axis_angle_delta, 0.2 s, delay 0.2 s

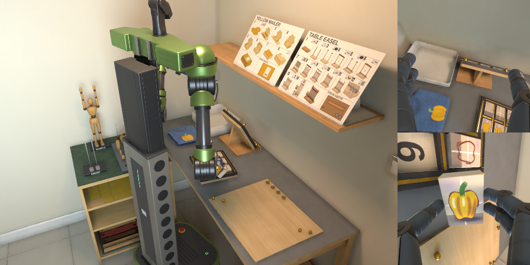R 272 -110 109, 63 -15 -76, 72 -26 65, 55, tips 0 -36 146, 12 35 147, -12 35 147. L 474 323 516, 82 -18 -55, -14 -98 11, 126, tips 0 75 145, 12 -74 147, -12 -74 147. Base. Camera -790 -1274 1268, 54 67 -50, 77 -64 -3

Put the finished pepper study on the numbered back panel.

right position: 0.0 3.2 -0.3; rotation: 0.44 0.10 -0.89 35.7; gripper: 5.2; thumb: 0.0 0.2 0.0; index: 0.0 -0.2 0.0; middle: 0.0 -0.2 0.0
left rotation: 0.49 -0.87 -0.10 0.1
base: 0.0 0.0 0.0
